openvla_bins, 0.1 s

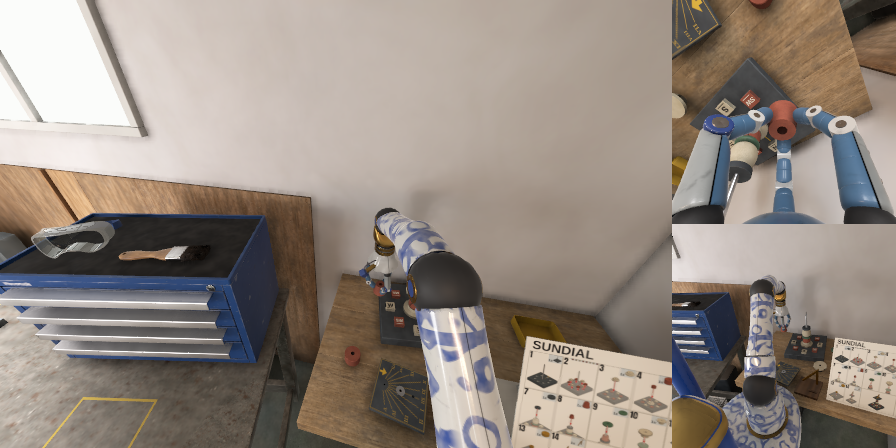R 145 203 784, 1 84 54, -21 -53 82, 28, tips 0 -23 146, 18 10 146, -19 11 146. Base. Camera 771, 0 -85 -53

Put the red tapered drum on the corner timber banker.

120 145 137 127 122 124 23 128 128 128 128 128 128 128 128 128 128 128 128
